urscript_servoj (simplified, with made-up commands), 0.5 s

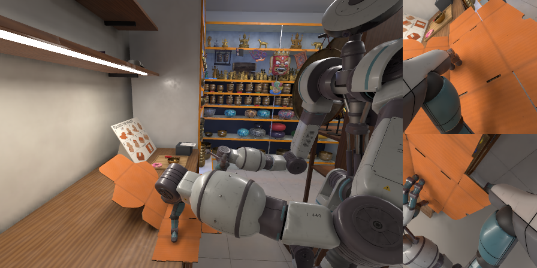R joints 9 15 0 101 87 -87 91, 506 -72 913, -6 94 33, 16 34 -93, 119, tips 21 -44 130, 30 160 131, 5 160 131. L joints 46 34 -41 82 77 -69 -62, 699 164 836, 10 0 -100, -12 99 -1, 119, tips 21 45 129, 30 -160 130, 6 -161 130. Torso joints 555. Base. Camera 601 792 1316, 1 -98 -22, -100 -2 3
right: servoj([0.1494, 0.2554, -0.0017, 1.7681, 1.5173, -1.5201, 1.5857])
right: rq_move(0)
right: set_thumb([0.021, -0.044, 0.130])
right: set_index([0.030, 0.160, 0.131])
right: set_middle([0.005, 0.160, 0.131])
left: servoj([0.8086, 0.5935, -0.7101, 1.4263, 1.3353, -1.2027, -1.0890])
left: rq_move(0)
left: set_thumb([0.021, 0.045, 0.129])
left: set_index([0.030, -0.160, 0.130])
left: set_middle([0.006, -0.161, 0.130])
set_torso([0.555])
set_base([0.000, 0.000, 0.0000])

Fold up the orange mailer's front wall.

right: servoj([0.2458, 0.2922, -0.0375, 1.9472, 1.4047, -1.5340, 1.8254])
right: set_thumb([0.022, -0.044, 0.130])
left: servoj([0.8041, 0.5878, -0.7079, 1.4097, 1.3402, -1.1922, -1.1080])
left: set_thumb([0.022, 0.044, 0.130])
left: set_middle([0.005, -0.160, 0.132])
set_torso([0.553])
set_base([0.000, 0.000, -0.0002])
